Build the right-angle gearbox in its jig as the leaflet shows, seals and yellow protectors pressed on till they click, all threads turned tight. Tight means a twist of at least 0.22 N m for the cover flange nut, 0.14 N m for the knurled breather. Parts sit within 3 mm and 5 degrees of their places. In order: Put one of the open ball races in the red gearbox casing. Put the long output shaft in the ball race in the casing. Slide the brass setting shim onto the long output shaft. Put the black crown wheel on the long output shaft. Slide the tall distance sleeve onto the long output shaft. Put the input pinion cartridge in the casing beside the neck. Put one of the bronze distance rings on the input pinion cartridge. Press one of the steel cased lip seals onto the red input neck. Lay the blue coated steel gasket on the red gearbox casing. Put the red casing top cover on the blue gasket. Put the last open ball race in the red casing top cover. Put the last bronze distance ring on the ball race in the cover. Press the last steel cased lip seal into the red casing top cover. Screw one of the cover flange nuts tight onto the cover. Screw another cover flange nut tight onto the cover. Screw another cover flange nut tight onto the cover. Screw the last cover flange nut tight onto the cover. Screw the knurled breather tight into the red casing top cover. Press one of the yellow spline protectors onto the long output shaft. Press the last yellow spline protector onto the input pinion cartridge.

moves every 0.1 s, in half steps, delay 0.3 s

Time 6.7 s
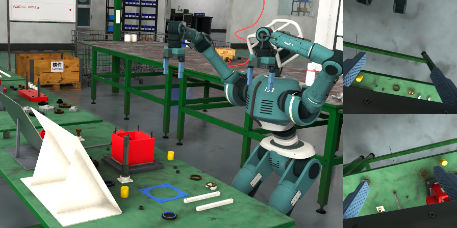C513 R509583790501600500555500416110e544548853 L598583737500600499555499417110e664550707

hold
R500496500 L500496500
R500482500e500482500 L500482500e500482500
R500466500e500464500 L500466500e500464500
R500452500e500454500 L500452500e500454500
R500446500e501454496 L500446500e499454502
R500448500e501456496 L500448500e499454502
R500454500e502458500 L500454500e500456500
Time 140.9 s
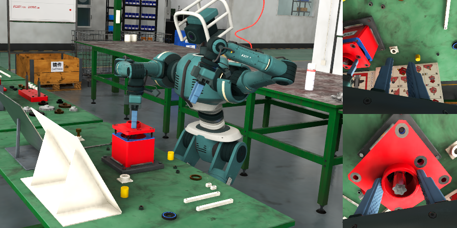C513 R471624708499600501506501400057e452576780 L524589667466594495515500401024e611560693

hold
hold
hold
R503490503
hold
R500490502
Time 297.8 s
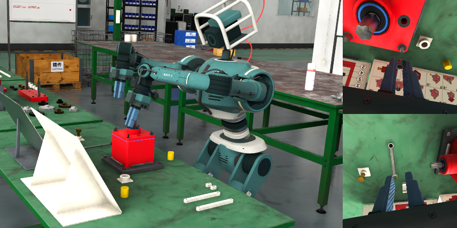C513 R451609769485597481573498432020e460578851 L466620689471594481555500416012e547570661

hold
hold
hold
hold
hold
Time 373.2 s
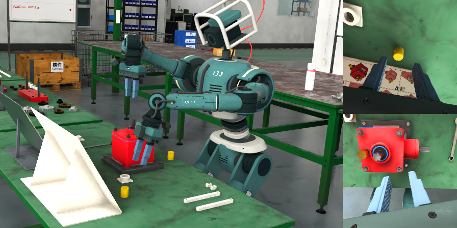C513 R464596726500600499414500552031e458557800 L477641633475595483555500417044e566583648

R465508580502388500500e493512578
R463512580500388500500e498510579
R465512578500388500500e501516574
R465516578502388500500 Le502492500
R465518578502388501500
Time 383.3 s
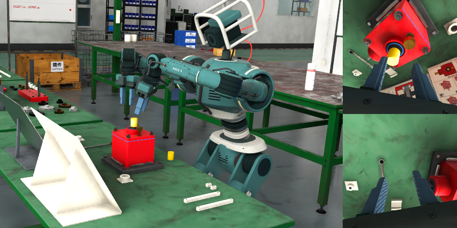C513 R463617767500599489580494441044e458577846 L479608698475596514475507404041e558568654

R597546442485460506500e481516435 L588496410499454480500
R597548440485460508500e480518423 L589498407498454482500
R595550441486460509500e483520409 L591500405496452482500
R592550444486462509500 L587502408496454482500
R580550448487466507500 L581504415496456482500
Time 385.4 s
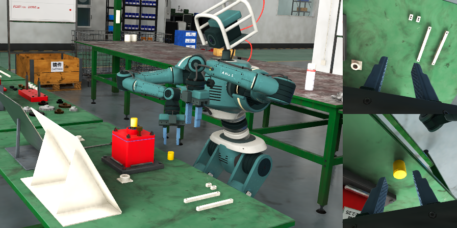C513 R509653734502594466600500506044e454597804 L525606652500600500555500417041e598569645

R501516496
hold
hold
hold
R498498500500500500460
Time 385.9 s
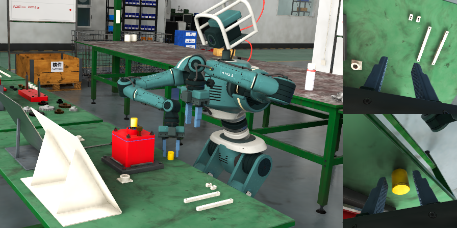C513 R509662731502594466600500506044e455602802 L525606652500600500555500417041e598569645

R498500499500500500460
R500500498500500500460
hold
hold
hold
R500494500
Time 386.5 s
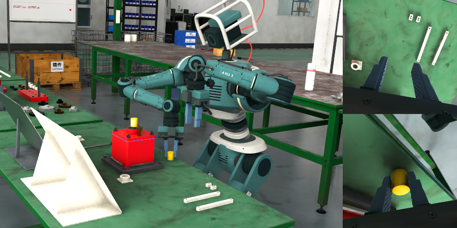C513 R509662731502594466600500506026e455602802 L525606652500600500555500417041e598569645

R500482500500502498500
R491472504496516491500
R474464510490536476500
R453464519487556460500
R433468528486570448500
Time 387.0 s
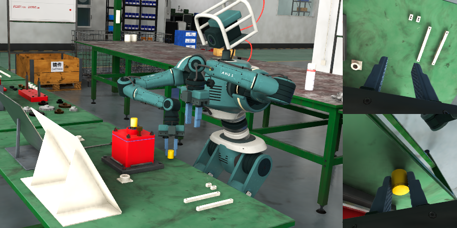C513 R509659731503594465600498502026e455601804 L525606652500600500555500417041e598569645

R424474534488574439500
R420478537489574435500
R418480537492574432500
R417484540496570429500
R417484542499566426500
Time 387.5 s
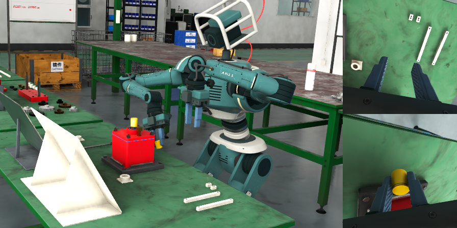C513 R492651738519583449572452449026e457601838 L525606652500600500555500417041e598569645

R419486541502562421500
R419488541506558419500
R416488538509556416500
R415488530511550415500
R412490518515546412500e492508485
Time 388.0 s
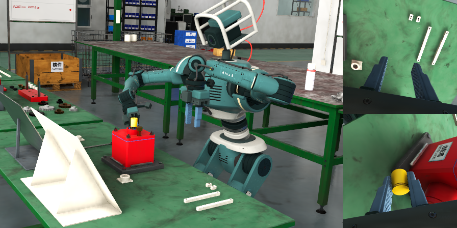C513 R470647749536565433489432428026e466599859 L525606652500600500555500417041e598569645

R414492502515540412500e479514462
R422492483516534418500
R445494474514524435500
R473496473510516457500
R493498479506510474500
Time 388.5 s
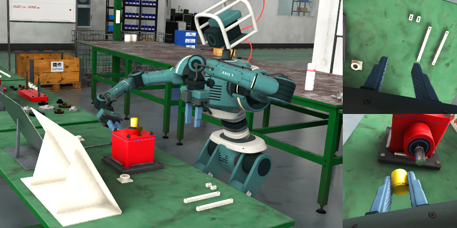C513 R448644752549541423423479439026e463602853 L525606652500600500555500417041e598569645

hold
hold
hold
R506500490
R512498479500498500500
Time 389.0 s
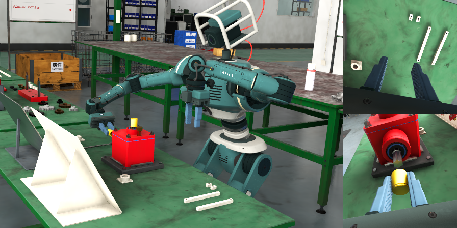C513 R445643748552534421416500445025e461604847 L525606652500600500555500417041e598569645

R516498470
R517500469
R518500473
R514500480
R509500486
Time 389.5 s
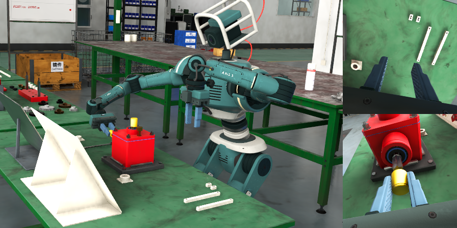C513 R448643742552534422417500444025e460605845 L525606652500600500555500417041e598569645

hold
hold
hold
R506502490
R512502481
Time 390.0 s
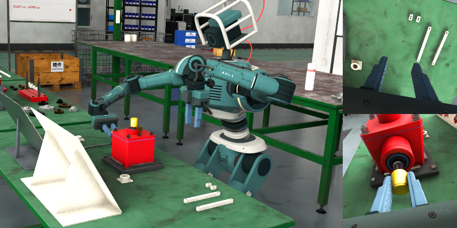C513 R450643740552534422417500444025e460606844 L525606652500600500555500417041e598569645

R518502473
R518502471
R516502474
R518500471500500500500
R518502471
R516502474
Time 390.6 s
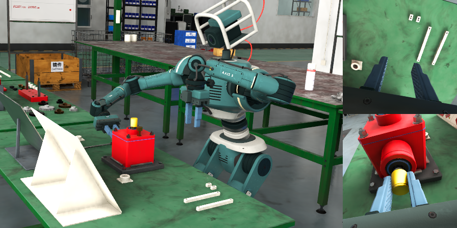C513 R452643736552534422417500445025e460606842 L525606652500600500555500417041e598569645

R512502481
R507502488
R501502498
R499502502
R497502503
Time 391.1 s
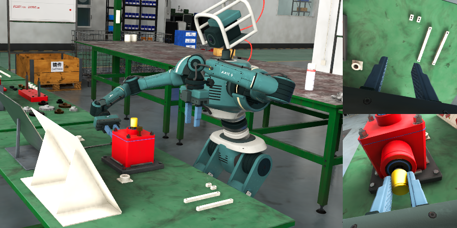C513 R452643736552534422417500445025e460606842 L525606652500600500555500417041e598569645

hold
hold
R497502503502500501517
hold
hold
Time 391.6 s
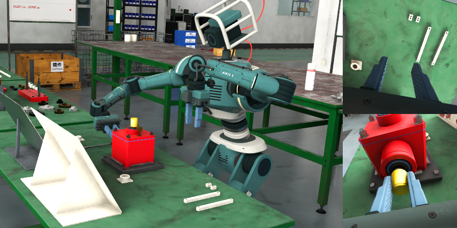C513 R452643736553534422417500444025e460607842 L525606652500600500556500417041e598569645

hold
hold
hold
R493500512500500500504
R485500524
R477498534
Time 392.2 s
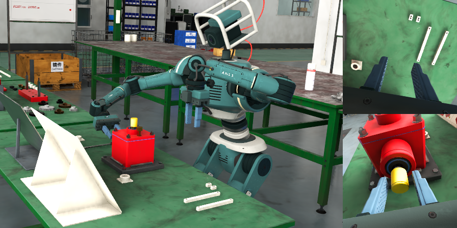C513 R452643736552535422417500444042e460606842 L525606652500600500555500417041e598569645

R476494538e502486516
R474472539
R474448539
R474426539
R476420536
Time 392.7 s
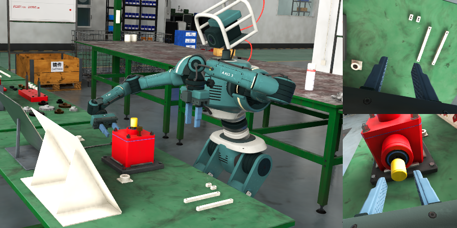C513 R447642744552535422417500444046e461603846 L525606652500600500555500417041e598569645

R482434529
R490454517
R496478507
hold
hold
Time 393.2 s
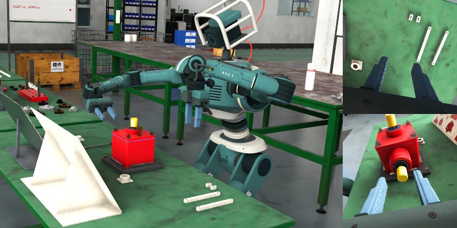C513 R441625753552535422417500444046e462597852 L525606652500600500555500417041e598569645

R500500500
hold
hold
hold
hold
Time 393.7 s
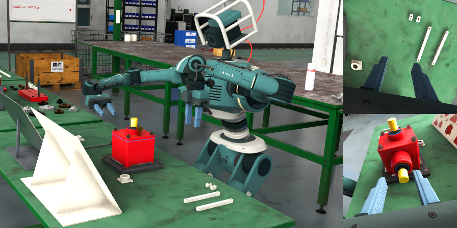C513 R441623753552535422417500444046e462597852 L525606652500600500555500417041e598569645

hold
hold
hold
hold
hold
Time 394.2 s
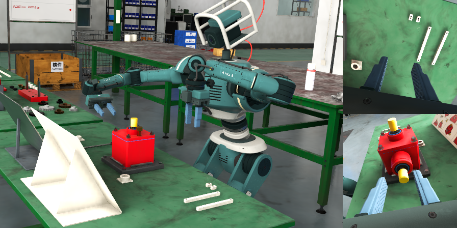C513 R441623753552535422417500444046e462597852 L525606652500600500555500417041e598569645

done
